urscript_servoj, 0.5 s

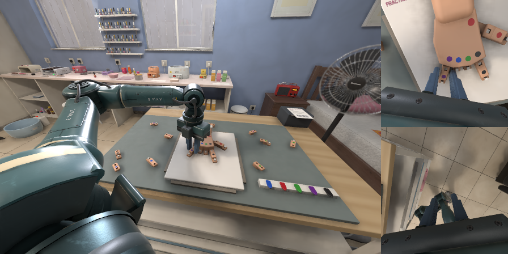R joints 115 78 -97 120 -76 102 68, 353 -342 116, 0 1 -100, -41 -91 -1, 30. L joints 107 68 -103 117 -84 90 52, 395 300 48, 1 0 -100, 7 -100 0, 23. Torso joints 265. Base. Head 40 33. Camera 97 58 393, 64 54 -54, 65 -76 0
servoj([2.0128, 1.3641, -1.6918, 2.0955, -1.3294, 1.7870, 1.1785]) # right
rq_move(185) # right
servoj([1.8649, 1.1895, -1.7941, 2.0426, -1.4578, 1.5636, 0.9059]) # left
rq_move(202) # left
set_torso([0.265])
set_base([0.000, 0.000, 0.0000])
set_head([0.7056, 0.5748])

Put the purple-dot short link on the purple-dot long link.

servoj([2.0133, 1.3629, -1.6913, 2.0955, -1.3285, 1.7881, 1.1800]) # right
servoj([1.9600, 1.2250, -1.7995, 1.9992, -1.4041, 1.6372, 0.9924]) # left
rq_move(210) # left
set_base([0.000, 0.000, -0.0001])
